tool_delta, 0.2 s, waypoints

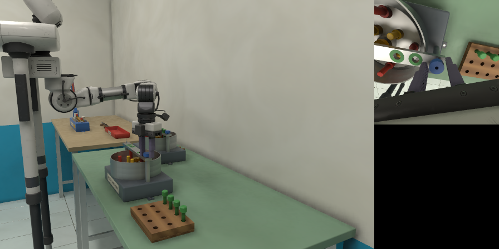R -147 301 1085, 0 100 -1, 79 0 -61, 36. Base. Camera 1290, 0 17 99, 100 -1 0

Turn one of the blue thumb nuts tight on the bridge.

R500500500500500446500 B500500500
